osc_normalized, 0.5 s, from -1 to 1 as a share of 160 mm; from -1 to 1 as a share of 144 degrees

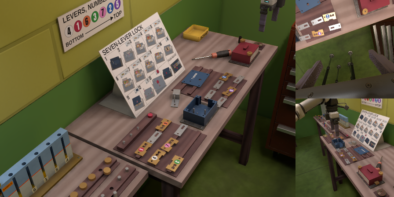R 617 -178 275, 0 0 -100, 0 -100 0, 110. Base. Camera 148 1133 882, 52 -61 -59, -78 -63 -4

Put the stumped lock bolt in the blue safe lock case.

[0.000, 0.000, 0.000, 0.000, 0.000, 0.000, -1.00, 0.227, 0.361, 0.000]
